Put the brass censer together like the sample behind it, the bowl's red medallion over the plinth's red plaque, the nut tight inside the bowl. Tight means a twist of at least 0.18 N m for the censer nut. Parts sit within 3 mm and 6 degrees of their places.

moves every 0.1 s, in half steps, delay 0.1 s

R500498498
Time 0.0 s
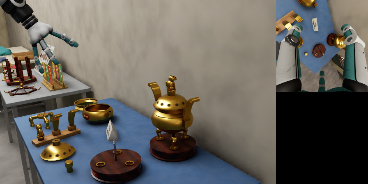C516 R419546548554583512556475421158t500410647i585472647m553573647r447573647l415472647e314443488

Ri502499499l498499499
Ri510497495l490497495
Ri519494489l481494489
Ri518494489l482494489
Ri516495489l484495489
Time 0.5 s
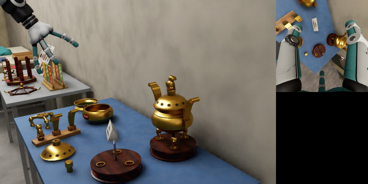C516 R419546548554583512556475421158t500410647i598468640m553573647r447573647l402468640e314443488

Ri512496491l488496491
hold
hold
R496498498
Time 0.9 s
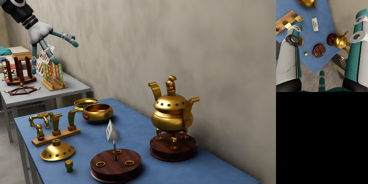C516 R419546548554583512556475421158t500410647i612463630m553573647r447573647l388463630e314443488

R491500509500496500500t500504500m498497500r502497500
R482502525502492500500t500507500m496494500r504494500
R465508548504488502500t500510500m494492500r506492500
R450514567508484503500t500510500m494492500r506492500
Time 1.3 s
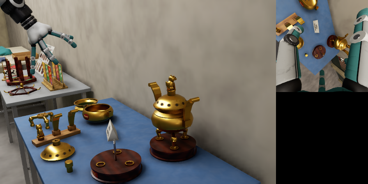C516 R416546553553583515559476423153t500416647i613463629m550568647r450568647l387463629e314443488

R443526576516486505500t500509500m494492500r506492500
R443536576522488507500t500507500m494492500r506492500
R445546574523490510500t500505500m494491500r506491500
R447554574523494512500t500505500m494491500r506491500
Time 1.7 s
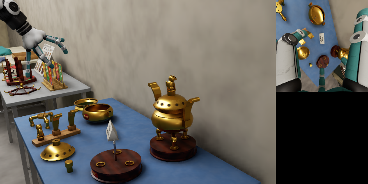C516 R403553570548583530567488427128t500427647i613463629m542558647r458558647l387463629e315443490

R449560572517496515500t500506500m494491500r506491500
R449564570511498517500t500507500m493491500r507491500
R450566567507500520500t500508500m493491500r507491500
R450568567503502520500t500508500m497496500r503497500
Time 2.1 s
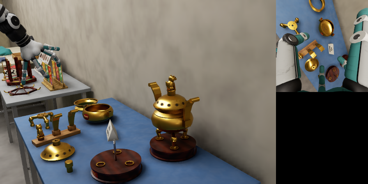C516 R391568588536585539569505428102t500436647i613463629m533546647r467546647l387463629e324445503

R450570567499502518500t500508500m497496500r503496500
R452570567497504518500t500508500m498497500r502497500
R452570565493504518500t500504500
R454570563489506521500t500505500
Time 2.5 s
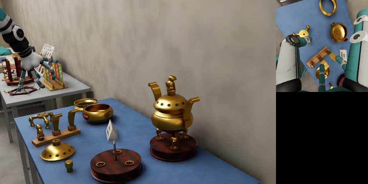C516 R380584603525590535566511425090t500445647i613463629m531542647r469542647l387463629e331452521

R458572559481508521500t500503499m498498499r502498499
R464572555476508524500t500511498i498501502m494492498r506492498l502501502
R467574548473508522500t500502500i500500499m500500499r500500499l500500499
R471578542471508520500i500500499m502502500r498502500l500500499
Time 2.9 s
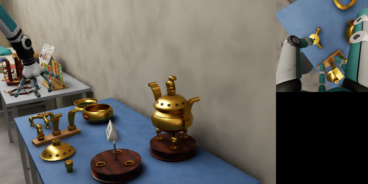C516 R371601615511598517559508419077t500453646i612464630m527537646r473538646l388464630e336465540

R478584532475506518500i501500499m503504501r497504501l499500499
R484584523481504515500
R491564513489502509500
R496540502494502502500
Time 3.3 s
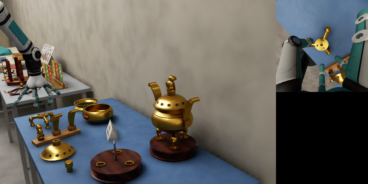C516 R367618620501600501555501417086t500450647i613463629m530541647r470541647l387463629e339479552

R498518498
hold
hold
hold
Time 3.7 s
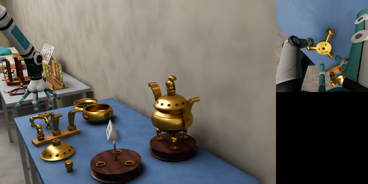C516 R367622621500600500555500416086t500450647i613464629m530541647r470541647l387464629e340484556

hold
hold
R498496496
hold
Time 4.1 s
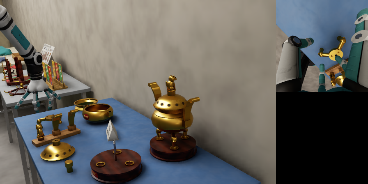C516 R367621620500600500555500416086t500450647i613464629m530541647r470541647l387464629e340484555

hold
hold
R509496489t500504500m498497500r502497500
R523494480504502500500t500505500m497496500r503496500
R544492467510500497500t500505500m497496500r503496500
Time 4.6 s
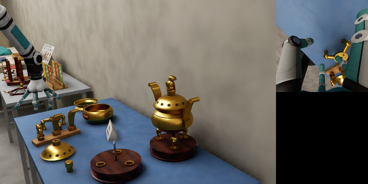C516 R369621619500600500555500416083t500451647i613464629m529540647r471540647l387464629e341483554

R561492454512496493500t500501500m499499500r501499500
R567494449502494498500t500508498i498500502m496494499r504494499l502500502
R563498454492494505500t500502500i500499500m499499500r501499500l499500500
R546504469490498505500t500504499i499500500m498497499r502497499l501500500
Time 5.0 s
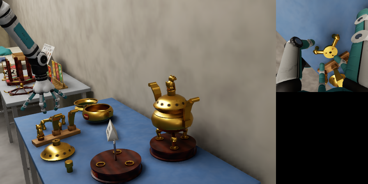C516 R380620611502600505557503418075t500456646i612464629m527537647r473537647l388464629e347480549

R525508482494500502500t500498500i501500499m500501500r500500501l500500499
R507506491t500498500i501500499l498499498
R500502494498502500500t500498501m500501501l498499498
hold
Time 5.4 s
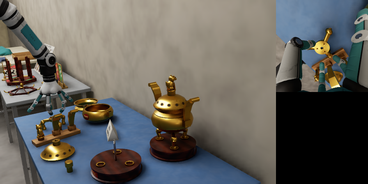C516 R387622607499600501557501418071t500457646i613463629m526536646r474536647l390464631e351483549

Rr500500499l499500498
hold
R498508498
R498520500l499500499
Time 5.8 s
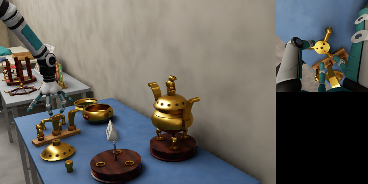C516 R387622607499600500557500418072t500456647i613463629m526536647r474535646l388464630e351483549

R498534500500500498500l500500501
R498540498
R498536498l500500501
R498526498
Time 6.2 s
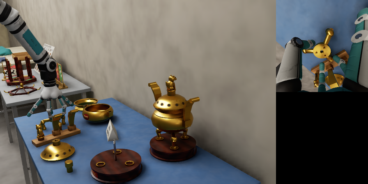C516 R387630607500600500557500418072t500456647i613463629m526536647r474535646l387464629e353489552

R498512498
R498502498
Rl499499499
hold
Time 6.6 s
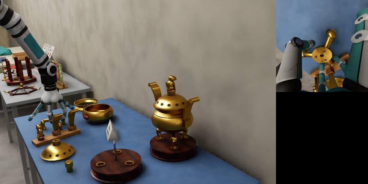C516 R387633607500600500557500418072t500456647i613463629m526536647r474535646l388463630e353490553

Rt500502500m499498500r501499501
Rt500506500m497495500r503496501l499500499
Rt500509500m495492500r505494500
Rt500510500m494491500r506492500
Rt500511500m493491500r506491500
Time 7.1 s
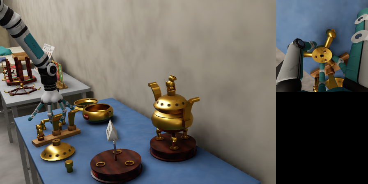C516 R387633607500600500557500418056t500465647i613463629m521529647r478530647l389464630e353490553

Rt500500499m496495500r503495500
Rt500506497i499500501m496495497r503496497l499500499
Rt500518492i495502505m491487493r509488493l501500501
Rt500528486i494502505m486481488r514482489l504501504
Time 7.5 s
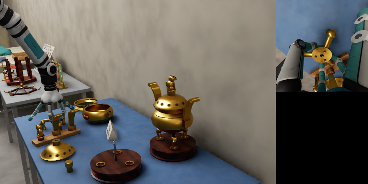C516 R387633607500600500557500418053t500465647i613463629m520527647r479528647l389464631e353490553

Rt500529485i494502505m485479488r515480489l506502505
R498494498i494502505l507502506
R498480498i494502505l506502505
R498460498i494502505l506502505
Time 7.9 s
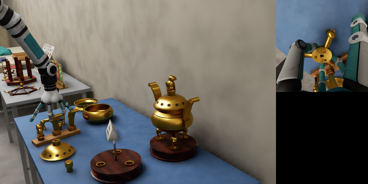C516 R387633607500600500556500417051t500467646i605466636m520527647r480528646l396466637e353490553

R502426496i494502504m484480488l504501503
R503396490
R513384481
R520388471t500527486i496501502
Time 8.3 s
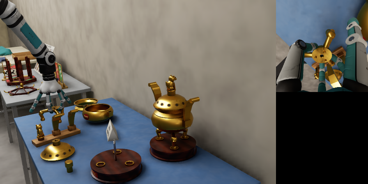C516 R388614605500600500557500418051t500467646i598468641m520527647r480528646l400467640e350477545

R531400456i495502503
R542412441500498500500
R551432428500494500500i496502502r515479488
R557448422498492500500
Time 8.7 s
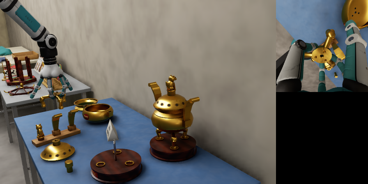C516 R396597595500600501558500418051t500467646i594470643m520527647r480528646l400467640e349468535

R560462416498492500500
R564472413500490500500i497501501
R564482411500490498500
R564488409498490498500
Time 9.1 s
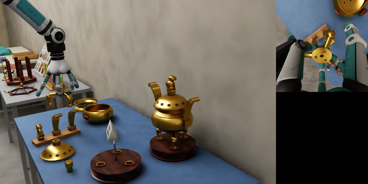C516 R412591574500600501564500423051t500467646i590471645m520527647r480528646l400467640e353462522

R564492411498488500500
R564494413500488500500
R564494411500490498500
R564494411500490498500
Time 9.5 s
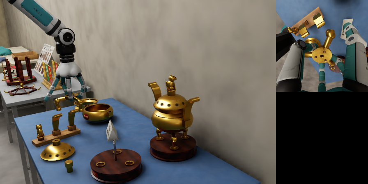C516 R425591558500600500570500428051t500467646i589471645m520527647r480528646l400467640e358462517

R564494411498488498500
R564494411498488500500
R564494411500490500500
R564494409500490498500
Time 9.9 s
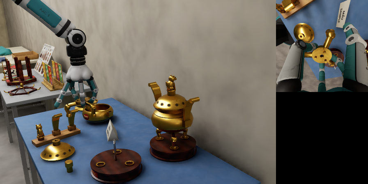C516 R440591538500600500576500435051t500467646i589471645m520527647r480528646l400467640e365464509

R564496409500488498500
R564498411500488498500
R564504413498490500500
R562510414498490500500
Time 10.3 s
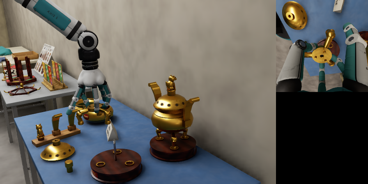C516 R457593517500600500582500442051t500467646i589471645m520527647r480528646l400467640e375471499

R560524416500492498500
R555536422500494498500
R542552439500496498500m483480487r516480488
R529562458500496498500
